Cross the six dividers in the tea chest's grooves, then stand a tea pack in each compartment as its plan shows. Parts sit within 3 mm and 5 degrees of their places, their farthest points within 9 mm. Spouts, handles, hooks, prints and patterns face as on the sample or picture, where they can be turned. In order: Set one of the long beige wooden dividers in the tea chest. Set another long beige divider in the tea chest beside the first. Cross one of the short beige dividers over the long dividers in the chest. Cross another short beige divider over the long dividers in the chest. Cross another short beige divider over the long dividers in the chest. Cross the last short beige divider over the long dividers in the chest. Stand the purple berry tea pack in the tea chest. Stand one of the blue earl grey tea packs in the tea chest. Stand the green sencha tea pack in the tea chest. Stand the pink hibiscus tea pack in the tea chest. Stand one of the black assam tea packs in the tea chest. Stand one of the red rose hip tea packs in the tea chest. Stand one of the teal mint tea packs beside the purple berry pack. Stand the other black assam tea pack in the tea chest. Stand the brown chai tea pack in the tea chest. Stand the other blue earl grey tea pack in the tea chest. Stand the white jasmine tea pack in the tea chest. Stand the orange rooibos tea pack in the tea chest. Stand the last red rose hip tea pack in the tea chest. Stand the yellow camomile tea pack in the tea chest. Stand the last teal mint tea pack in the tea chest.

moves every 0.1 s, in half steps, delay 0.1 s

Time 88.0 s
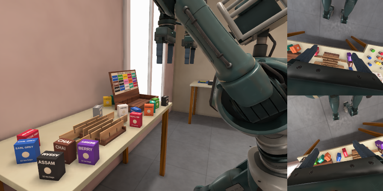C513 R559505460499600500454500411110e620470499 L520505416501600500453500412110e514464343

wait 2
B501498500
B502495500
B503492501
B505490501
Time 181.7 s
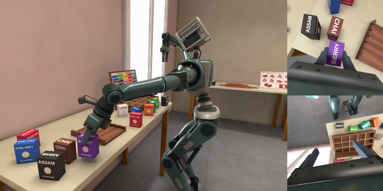C513 R547505614500600500464500407110e603470660 L447580391452587508521503598043e537523424

hold
L499502502
hold
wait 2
L504456512499510497500
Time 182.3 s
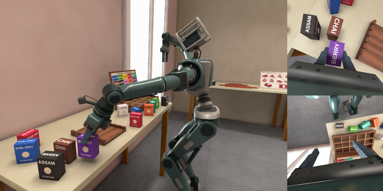C513 R547505614500600500464500407110e603470660 L447580391452587508521503598043e537523424

L507414526498520495500
L514400548496522494500
L517416567494522493500
L522436583494522493500e526514493
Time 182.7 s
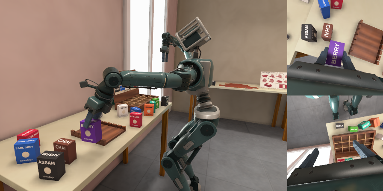C513 R547505614500600500464500407110e603470660 L449562400457590512536504593043e541523422

L525458597496522494500e526518495
L526478604498522495500
L526490611498522495500
L528500611498522493500
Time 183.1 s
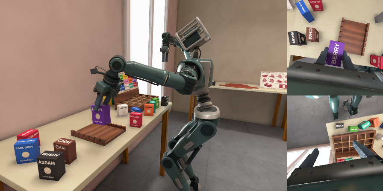C513 R547505614500600500464500407110e603470660 L455556422463592515550506586043e546526420

L527502613498522493500
L527504613498524493500
L529502614498524495500e495502502
L528502611500522496500e490502503
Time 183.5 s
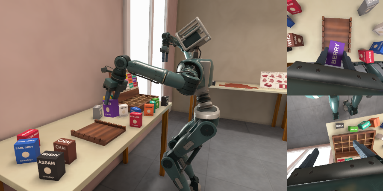C513 R547505614500600500464500407110e603470660 L461556445470593519564505577043e547526420

L528502611500522496500
L527502613500524494500
L526500611500524496500
L527502609501524496500
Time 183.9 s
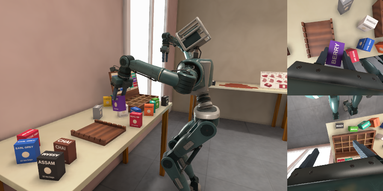C513 R547505614500600500464500407110e603470660 L467556469476594522576504565043e542524422

L527500609501522496500
L526500611501522496500
L526500611501524496500
L529500610501524496500
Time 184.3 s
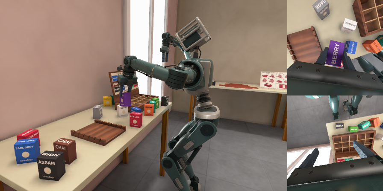C513 R547505614500600500464500407110e603470660 L472556493483595527586502551043e533519426

L529500610501522496500e441466537
L527500609503522497500e441460542
L526500611503524499500e439462547
L527500609503522499500
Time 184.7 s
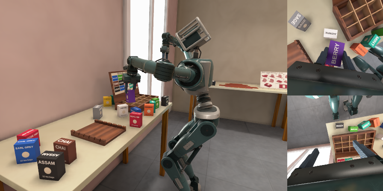C513 R547505614500600500464500407110e603470660 L479556516489595530593499536043e520511435

L527500609503522497500
L527500609503522497500
L527500609504524500500
L527498609504522500500
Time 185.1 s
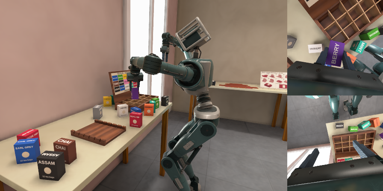C513 R547505614500600500464500407110e603470660 L485556540496594533598497519043e506506450

L527498609505522498500e452478586
L527500609505522498500e457480589
L527500609504522500500e462486593
L527498609506522500500e467494597
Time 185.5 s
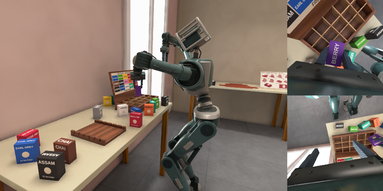C513 R547505614500600500464500407110e603470660 L491556564503593536600496503043e497502470

L526498606506522500500e474500595
L527498609506522500500e480502597
L527500609507522498500e486506597
L527500609509522499500
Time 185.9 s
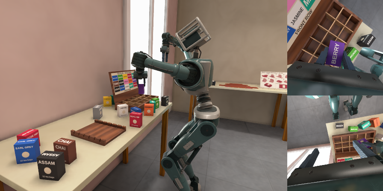C513 R547505614500600500464500407110e603470660 L497556587510592539599495486043e493502492

L526498606508522501500
L527498609508522501500
L527500609508520501500
L526504606508520501500
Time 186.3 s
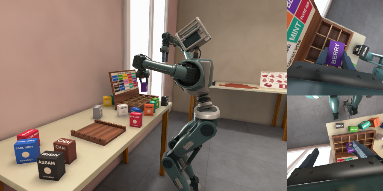C513 R547505614500600500464500407110e603470660 L503556611517590541595496470043e494506514

L523504601508520501500
L519510584508518501500
L513514561506512500500
L505514532504506501500
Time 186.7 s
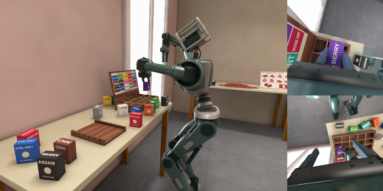C513 R547505614500600500464500407110e603470660 L508558629522587543590498457043e500511531

L500512511
L498508499
L499506497
hold
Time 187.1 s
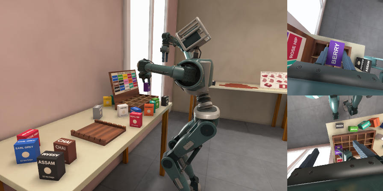C513 R547505614500600500464500407110e603470660 L508560630522587543590499457043e500512532

L498500499
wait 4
L500498500
hold
hold
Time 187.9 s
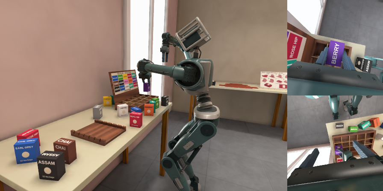C513 R547505614500600500464500407110e603470660 L508560630522587544590499457043e500512532

hold
L496526499502500501500
L494556498504500501500
L494580498
L497586501502500501500
